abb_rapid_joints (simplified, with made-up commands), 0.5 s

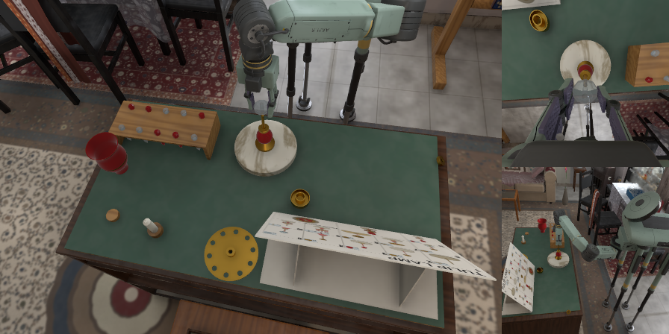R joints -49 114 71 95 64 105 122, 696 -34 228, 1 0 -100, 8 -100 0, 40. Torso joints 608. Base. Camera 1199 203 920, -41 -25 -88, -37 93 -9
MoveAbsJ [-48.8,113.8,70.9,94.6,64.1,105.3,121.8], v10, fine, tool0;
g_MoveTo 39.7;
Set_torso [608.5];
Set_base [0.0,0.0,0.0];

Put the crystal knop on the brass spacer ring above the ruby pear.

MoveAbsJ [-49.1,113.2,71.3,95.8,64.6,104.5,121.4], v20, fine, tool0;
g_MoveTo 30.9;
